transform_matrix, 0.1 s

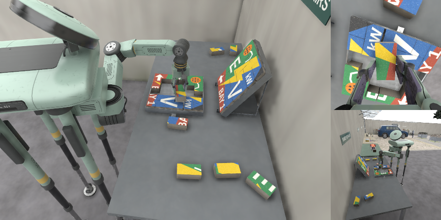R 575 209 113, 0 0 -100, -100 -4 0, 51. Base. Camera 387 -690 858, 8 70 -71, 99 -13 -2
matrix: 0.045 -0.999 0.004 0.575 -0.999 -0.045 -0.002 0.209 0.002 -0.004 -1.000 0.113; gripper: 0.051
base: 0.000 0.000 0.000

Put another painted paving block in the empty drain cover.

matrix: -0.086 -0.996 0.004 0.548 -0.996 0.086 -0.003 0.267 0.002 -0.004 -1.000 0.114; gripper: 0.041
